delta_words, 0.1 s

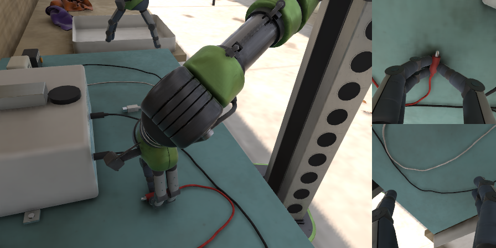R -141 276 805, -3 100 -2, -98 -2 19, 126, tips 0 -75 146, 12 74 147, -12 74 147. L -31 396 333, 0 100 0, -51 0 86, 8, tips 0 13 145, 12 -11 146, -12 -13 146. Base. Camera 412, 3 58 81, 100 -6 0

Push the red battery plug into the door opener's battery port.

R right 0 L right 0 tipaway 0 close 8t500480490i500515493m500517493 B500500500
